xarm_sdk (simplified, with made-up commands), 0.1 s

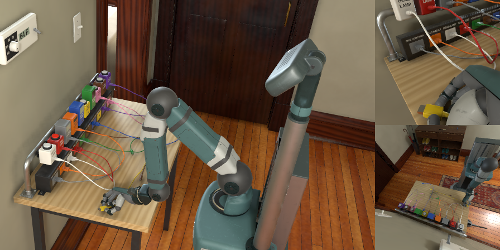R 502 18 11, 56 53 -64, 64 -76 -7, 5, tips 18 32 107, 18 60 108, 6 45 67. Base. Camera 62 1162 1216, 12 -83 -55, -97 -22 11
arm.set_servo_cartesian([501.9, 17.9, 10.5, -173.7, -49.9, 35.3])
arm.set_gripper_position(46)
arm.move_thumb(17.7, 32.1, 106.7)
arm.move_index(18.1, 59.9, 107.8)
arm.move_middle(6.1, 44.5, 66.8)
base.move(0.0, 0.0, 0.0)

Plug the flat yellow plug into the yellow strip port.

arm.set_servo_cartesian([497.4, 20.1, 24.6, -166.3, -41.4, 31.0])
arm.set_gripper_position(0)
arm.move_thumb(18.5, 42.1, 101.3)
arm.move_index(20.1, 49.6, 102.3)
arm.move_middle(6.5, 44.5, 64.8)
base.move(0.1, 0.0, 0.0)
